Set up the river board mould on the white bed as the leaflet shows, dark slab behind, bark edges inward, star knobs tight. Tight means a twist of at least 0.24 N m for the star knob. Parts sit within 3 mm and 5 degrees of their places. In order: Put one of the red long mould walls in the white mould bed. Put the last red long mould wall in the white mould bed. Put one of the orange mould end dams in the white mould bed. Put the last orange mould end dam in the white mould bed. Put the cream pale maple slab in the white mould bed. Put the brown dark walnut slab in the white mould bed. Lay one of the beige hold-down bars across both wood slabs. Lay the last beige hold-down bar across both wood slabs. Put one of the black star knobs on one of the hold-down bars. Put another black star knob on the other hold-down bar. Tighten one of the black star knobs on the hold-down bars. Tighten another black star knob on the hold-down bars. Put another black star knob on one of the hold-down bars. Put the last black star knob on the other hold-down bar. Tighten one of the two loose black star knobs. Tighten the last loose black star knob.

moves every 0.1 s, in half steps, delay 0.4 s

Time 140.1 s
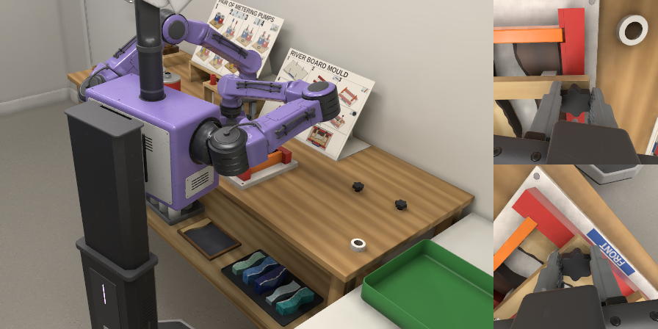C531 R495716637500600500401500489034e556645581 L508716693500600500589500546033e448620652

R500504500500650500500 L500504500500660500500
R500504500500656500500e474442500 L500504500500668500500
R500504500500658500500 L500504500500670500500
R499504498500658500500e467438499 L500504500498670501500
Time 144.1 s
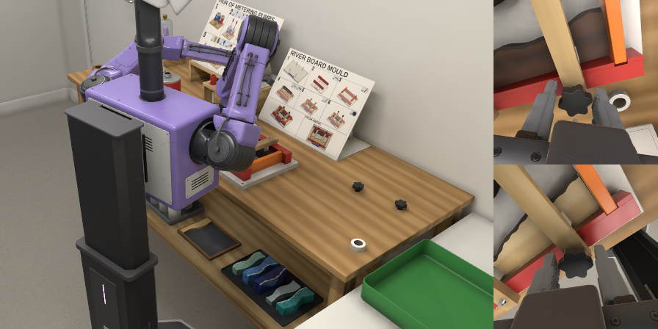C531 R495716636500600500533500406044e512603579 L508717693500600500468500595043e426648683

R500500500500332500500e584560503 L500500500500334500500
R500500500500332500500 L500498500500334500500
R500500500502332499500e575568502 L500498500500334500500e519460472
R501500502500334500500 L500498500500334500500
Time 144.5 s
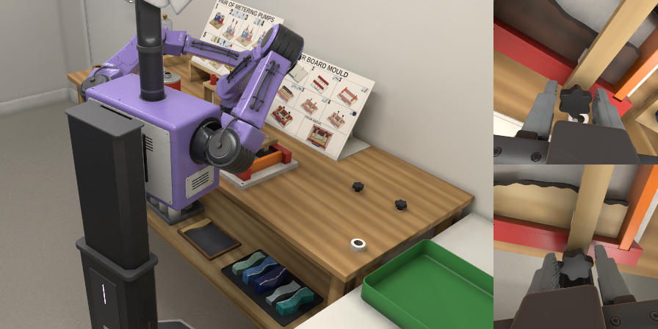C531 R495717636500600500594500465044e527609580 L508717693500600500407500537043e428641680

R501500502500334500500e562572502 L498498501500334500500
R503500501500334500500 L498498501500334500500
R500500500500332500500e550572500 L500498500500334500500
R502500499500332500500 L501498502500334500500
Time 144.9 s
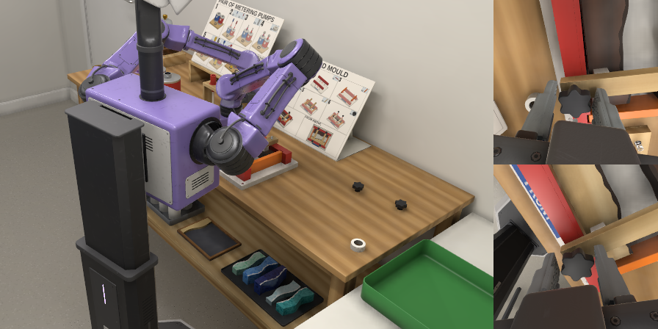C531 R495717636500600500586500551044e539618580 L508717693500600500412500453043e430635676

R500500500500332500500 L501498502501334502500e531472461
R500500500500332500500e535568500 L501498502500334500500
R500500500501332502500 L498500501500334500500
R500500500501332502500e528570499 L498500501500334500500
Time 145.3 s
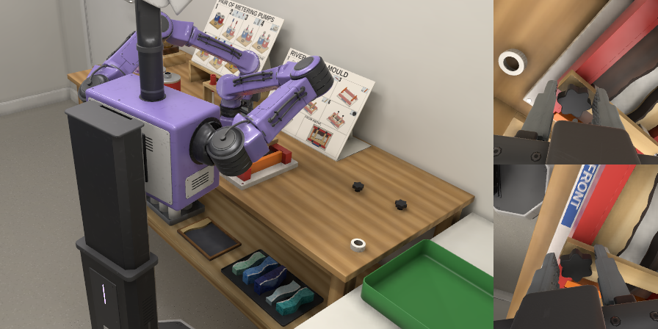C531 R495717637500600499516501599044e548629581 L508717693500600500480500402043e434629671

R500500500501332502500 L500500500500334500500
R500500500500332500500e522570499 L500498500500334500500
R500500500502332499500 L501498502500334500500
R500502500502332499500 L501498502500342500500
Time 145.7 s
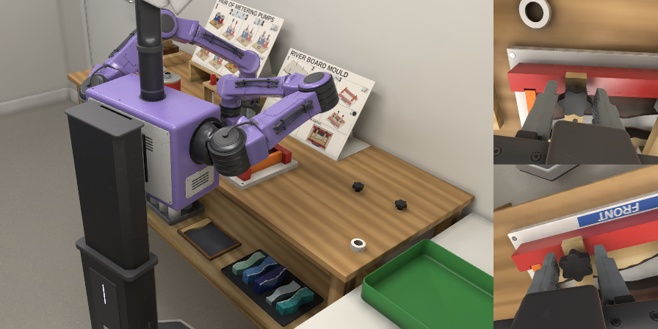C531 R495717637500600500434500575044e553639581 L508717693500600500562500422043e438624665

R500502500500332500500e511564500 L500500500500384500500
R500500500500340500500 L500498500500430500500
R500500500500380500500
hold
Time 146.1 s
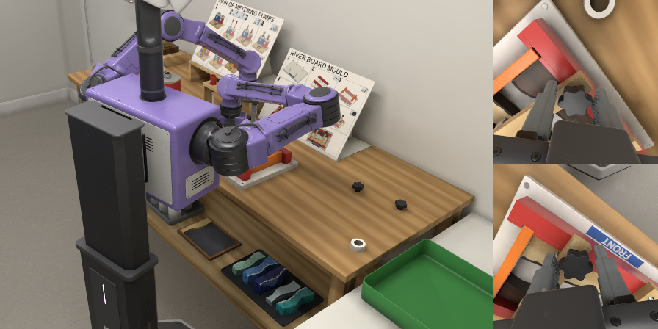C531 R495717636500600500400500496044e557649581 L508717693500600500600500497043e444621657

hold
hold
hold
hold
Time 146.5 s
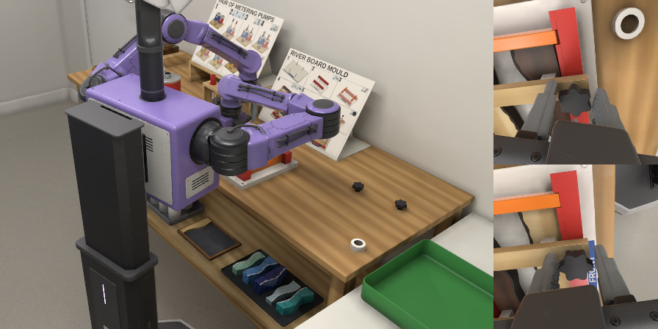C531 R495717636500600500432500427044e558658581 L508717693500600500593500537043e447621653

R500500500500500500460 L500500500500502500460
R500500500500500500460 L500500500500500500460
R500500500500500500466 L500500500500500500466
hold
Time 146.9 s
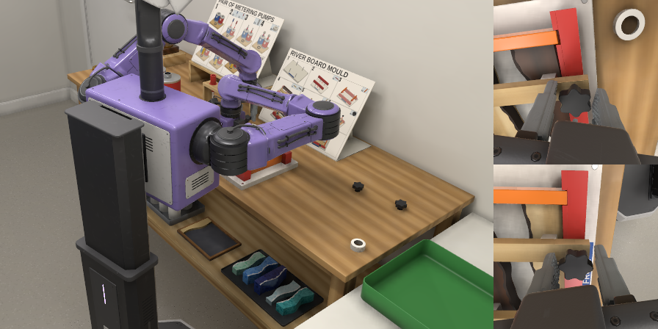C531 R495717636500600500438500422044e558659581 L508717693500600500593500538043e447621653

R500500500500508500500 L500500500500508500500
R500500500500548500500e498486501 L500500500500548500500
R500500500500594500500 L500502500500596500500
R500500500500632500500e494452501 L500502500500636500500
R500500500500652500500e493446499 L500502500500656500500
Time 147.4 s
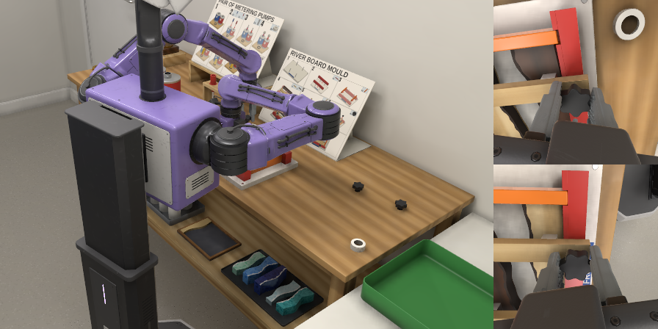C531 R495717637500600500438500422034e558659581 L508717693500600500593500537033e447621653

R499500498500660500500 L500502500500662500500
R499500498500664500500e487440499 L500502500500664500500e462520553
R499500498500664500500 L500502500500666500500
R499500498500664500500e482440499 L500502500500666500500
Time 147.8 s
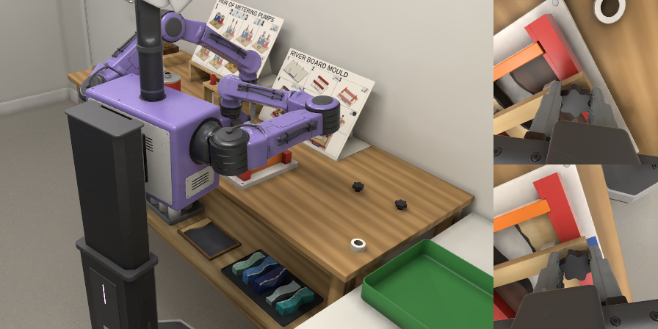C531 R495717637500600500409500458034e558655581 L508717693500600500600500491033e445621656

R499500498500664500500 L500502500500666500500
R499500498500664500500e476438500 L500502500500666500500
R499500498500664500500 L500502500500666500500
R499500498500664500500e467436499 L500502500498666501500
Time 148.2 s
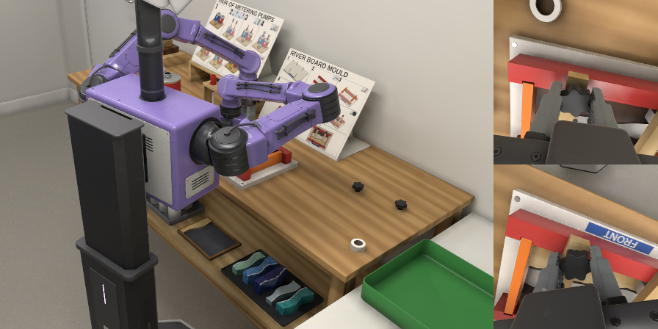C531 R495717637500600500409500541034e556646581 L508717693500600500558500418033e440623663

R499500498500664500500 L500502500500666500500
R499500498500664500500e458436499 L500502500500666500500e473546538
R499500498500664500500 L500502500500666500500
R499500498500664500500e450436500 L500502500498666501500
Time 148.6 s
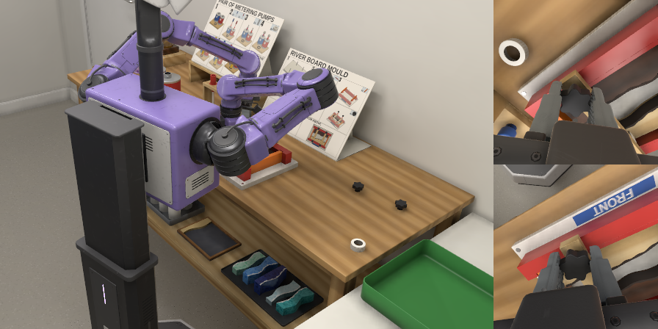C531 R495717637500600500471500596034e552636581 L508717693500600500475500403033e435628670

R499500498500664500500 L500502500500666500500
R499500498500664500500e438436498 L500502500500666500500
R499500498500664500500 L500502500500666500500
R499500498500664500500e425440498 L500502500500666500500e485548522
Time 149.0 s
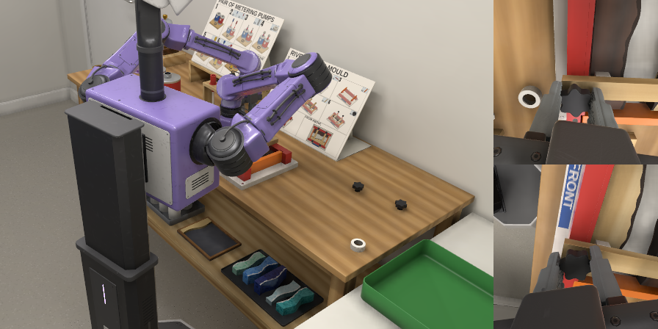C531 R495717637500600500554500584034e546626580 L508717693500600500410500457033e431634675

R500500500500664500500 L500502500500666500500
R500500500500664500500e417448499 L500502500500666500500
R500500500500664500500 L500502500500666500500
R500500500500660500500 L500502500500662500500e493546514
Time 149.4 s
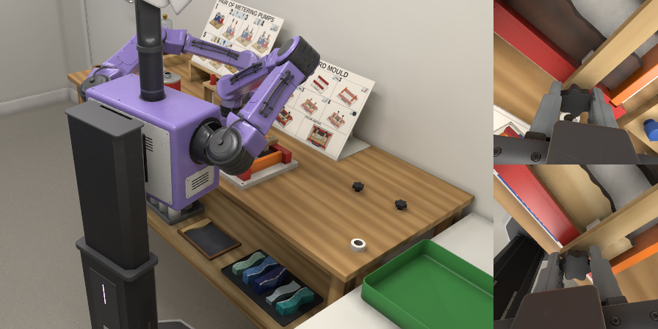C531 R495717637500600500599500514034e537616580 L508717693500600500409500542033e428640679

R500500500500634500500 L500502500500636500500
R500500500500604500500 L500502500500606500500
R500500500500578500500 L502502499500580500500e494536507
R500500500500566500500 L502502495500568500500e496578511
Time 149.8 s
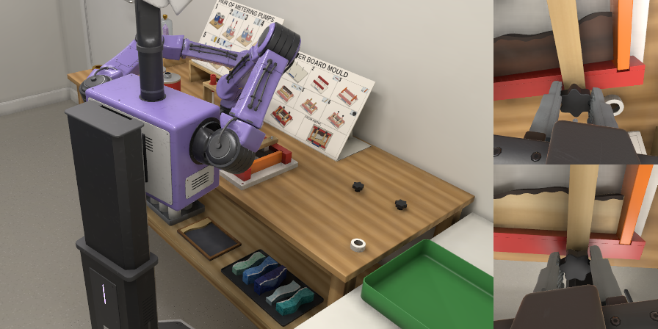C531 R495717637500600500575500434034e525608580 L508717693500600500473500596033e426647682

R500500500500560500500e470492500 L502502495500564500500e500632504
R500500500500576500500 L501502497500550500500e506644498
R500500500500604500500e458494499 L500502500500532500500
R500500500500608500500e461496501
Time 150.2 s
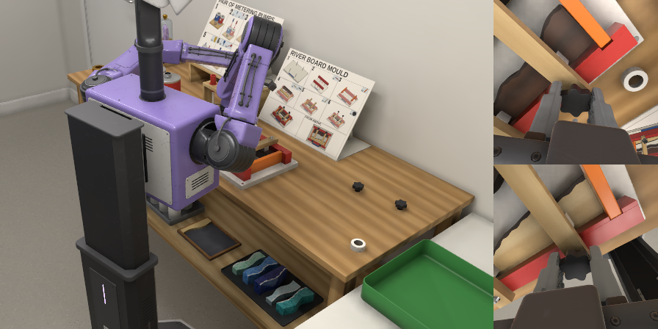C531 R495717637500600500527500404034e514603579 L508717693500600500530500595033e425652684

R500500500500580500500
hold
hold
hold
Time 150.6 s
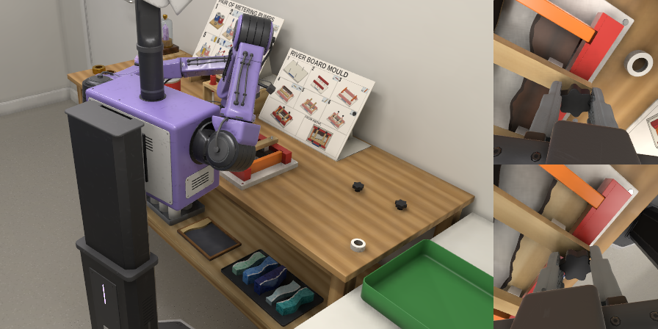C531 R495717637500600500484500401034e509602579 L508717693500600500554500584033e425669684

hold
hold
R500500500500500500510 L502502499499500498510
hold
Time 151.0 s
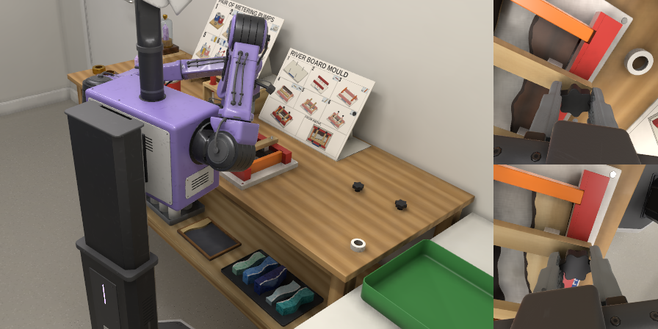C531 R495717637500600500459500409034e505601579 L508717693500600500555500584033e425672684

hold
hold
R499500498500476500500 L499498498500474500500
R499500498500430500500 L497498499500430500500e499490503
R499500498500388500500 L498498501500386500500
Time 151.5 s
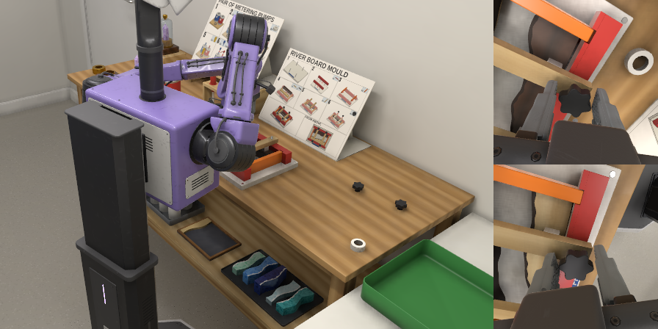C531 R495717637500600500459500409044e505601579 L508717693500600500555500584043e425672684

R500500500500360500500e584522503 L500500500500360500500e497474503
R500500500500348500500 L500500500500348500500
R501500502500342500500 L500500500500344500500e497468503
R501500502500342500500 L500500500500340500500
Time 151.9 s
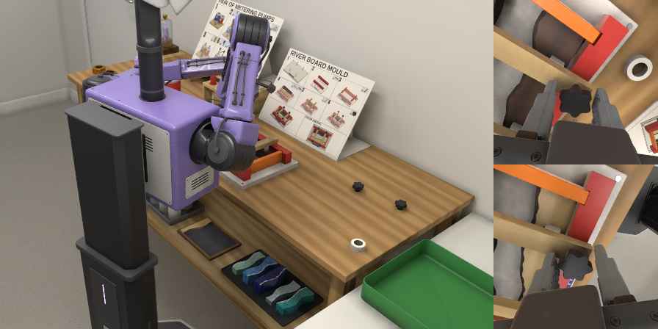C531 R495717636500600500476500403044e507602579 L508717693500600500539500592043e425672684

R501500502500342500500e589548503 L500500500500340500500e501468502
R500500500500342500500 L501498502500340500500
R502500499500342500500e584556503 L500500500500340500500e502466499
R502500499500342500500 L500500500500340500500
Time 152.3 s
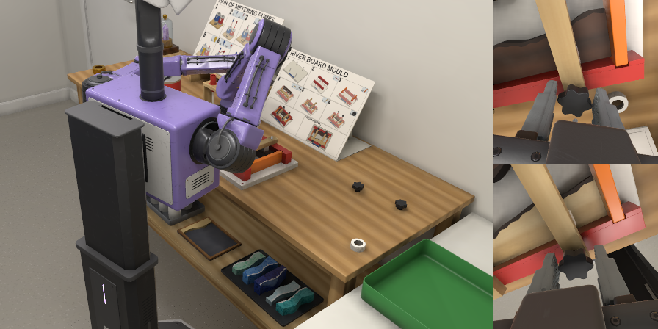C531 R495717636500600500552500415044e519605580 L508717693500600500462500593043e424667685

R502500499500342500500e572564501 L500500500500340500500e501466497
R501500502500342500500 L500498500500342500500
R501500502500342500500e562568502 L500498500500342500500e503466497
R501500502500342500500 L500498500500342500500
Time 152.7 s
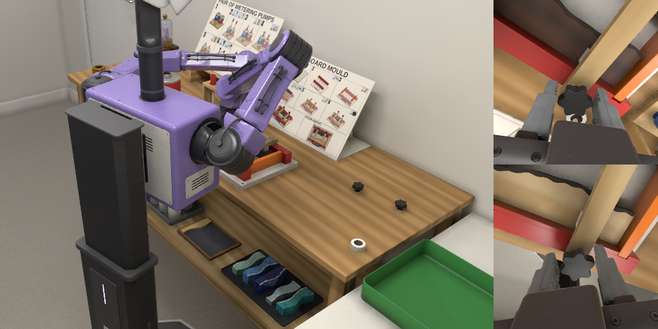C531 R495717636500600499598500481044e532613580 L508717693500600500406500534043e424662685

R500500500500342500500 L500500500500340500500e504466494
R500500500501340502500 L500500500500340500500
R500500500501340502500e541568500 L498500501500340500500
R500500500500340500500 L498500501500340500500
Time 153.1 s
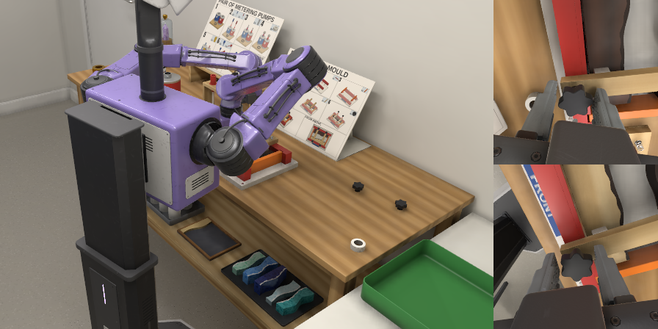C531 R495717637500600499580500560044e543622581 L508717693500600500412500453043e425656684

R500500500502342499500e533568501 L498500501500340500500e506462489
R500500500502342499500 L500498500500342500500
R500500500500342500500e526566500 L500498500499342498500e507462486
R500500500500342500500 L500498500499342498500
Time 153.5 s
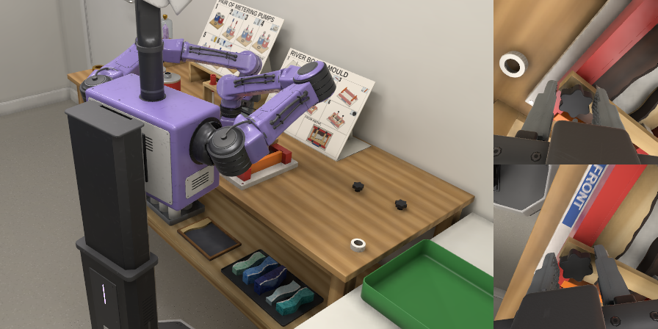C531 R495717637500600499508501600044e550632581 L508717693500600500476500403043e426650683

R500502500500342500500e518564501 L500500500500340500500e512462482
R500500500500340500500 L500500500500340500500
R500500500500340500500e513564499 L500500500500340500500e515462478
R500500500500340500500 L500498500500340500500
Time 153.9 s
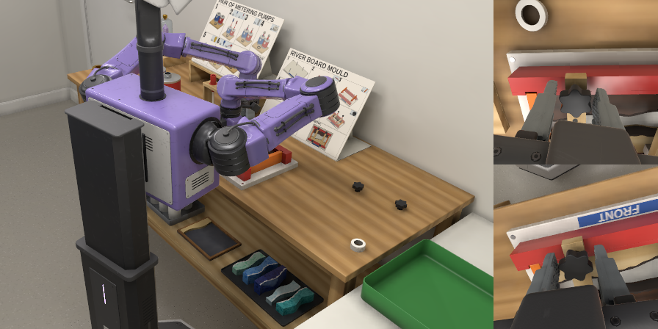C531 R495717637500600500432500573044e554642581 L508717693500600500556500417043e427644681

R502502499500342500500e508564499 L498498501500342500500e518462475
R500502500500342500500 L500498500500342500500
R500502500500342500500e504562498 L498498501500342500500e520462470
R500500500500366500500 L500500500500366500500
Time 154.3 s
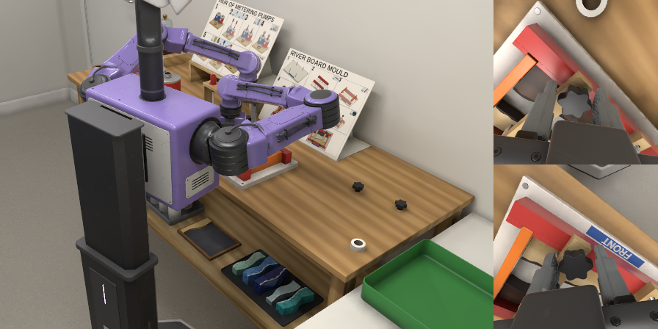C531 R495717637500600500400500498044e557651581 L508717693500600500599500487043e429638678

R500500500500410500500 L500498500500410500500
hold
R500500500
hold
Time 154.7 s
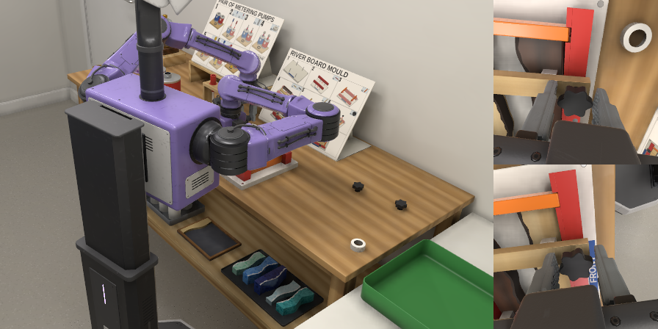C531 R495717637500600500434500425044e558660581 L508717693500600500577500564043e432632674

hold
hold
R499500498500500500460 L500500500500500500460
R500500500500500500460 L500500500500500500460
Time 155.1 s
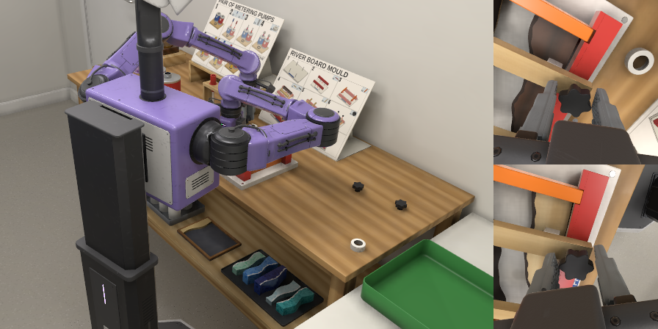C531 R495717637500600500459500409044e558664581 L508717693500600500555500583043e434629671

R500500500500500500464 L500500500500500500460
L500500500500500500490
R500500500500526500500 L500500500500524500490
R500500500500570500500e500476500 L500500500500568500490e486520519
R500500500500614500500 L500500500500612500500
